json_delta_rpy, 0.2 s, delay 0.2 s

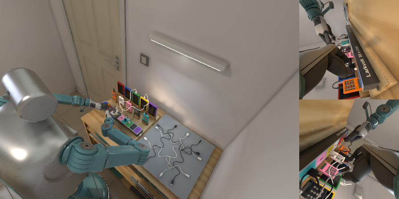R 519 -60 932, 96 -19 -23, 19 98 0, 11, tips 18 29 106, 18 66 108, 6 43 74. L 555 86 869, 84 -24 -48, 16 97 -20, 6, tips 12 -33 123, 15 -62 125, 7 -45 63. Base. Camera -79 -552 1843, 65 27 -71, 47 -88 9

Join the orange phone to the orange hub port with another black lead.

{"left": {"position": {"x": -0.5, "y": -1.0, "z": 6.9}, "rotation": {"roll": 4.1, "pitch": -1.2, "yaw": -0.9}, "grip": 0.13, "index": {"index_x": 0.0, "index_y": 1.2, "index_z": 0.0}, "middle": {"middle_x": 0.0, "middle_y": 1.0, "middle_z": 3.4}}}
